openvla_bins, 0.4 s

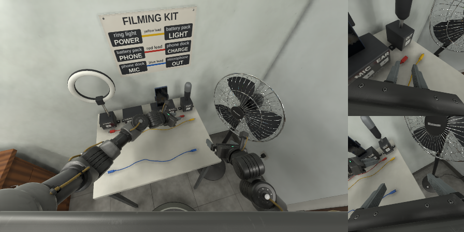R 218 125 665, -11 -19 98, 99 8 13, 110. L 18 3 862, 56 -7 83, 71 55 -43, 32. Base. Head 0 52. Camera 740, 0 -61 -79

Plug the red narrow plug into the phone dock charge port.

128 128 128 128 128 128 255 131 127 133 128 128 128 74 128 128 128 128 128
